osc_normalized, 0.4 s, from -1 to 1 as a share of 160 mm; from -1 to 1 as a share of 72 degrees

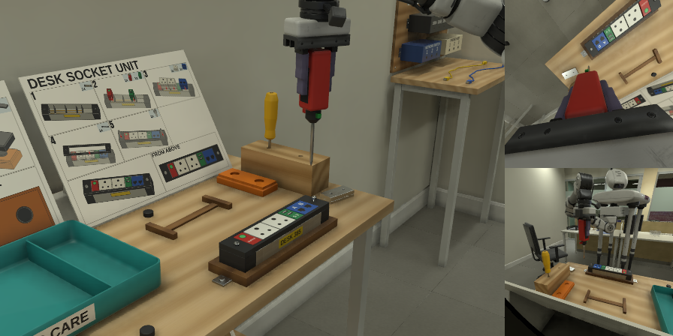R 707 123 1054, 1 0 -100, 5 100 0, 42. Base. Camera -115 748 1281, 80 -48 -35, -51 -86 1

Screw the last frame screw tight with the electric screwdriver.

[-0.206, 0.111, -0.155, -0.004, -0.003, 0.245, 0.40, 0.000, 0.000, 0.000]
